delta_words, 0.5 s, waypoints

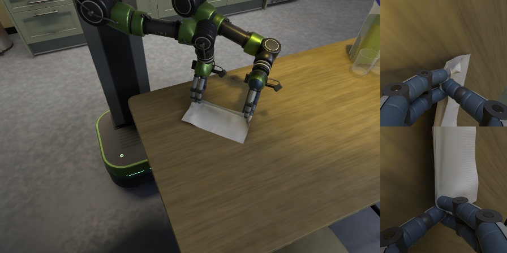R 24 669 708, -20 86 -46, -36 -50 -79, 0, tips 0 -7 145, 12 1 146, -12 3 146. L 197 668 629, -25 79 -57, -31 -62 -72, 0, tips 0 7 145, 12 -4 147, -12 -2 146. Camera 1463, 0 76 65, 100 1 0

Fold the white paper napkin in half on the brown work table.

R right 14 down 22 away 30 tipaway 0t500523487i500482490m500483491 L right 14 down 22 away 30 tipaway 0t500478487i500519490m500518491
